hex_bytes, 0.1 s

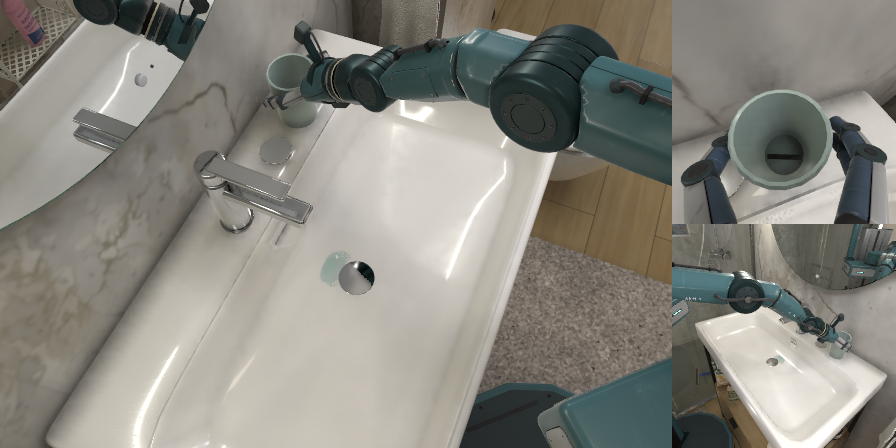R -112 629 587, -61 58 54, 66 0 75, 90, tips 0 -53 122, 10 51 123, -10 51 124. Camera 798, -6 89 46, 100 7 0

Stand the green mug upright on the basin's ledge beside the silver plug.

800800800800800800253800800800800800800800800800
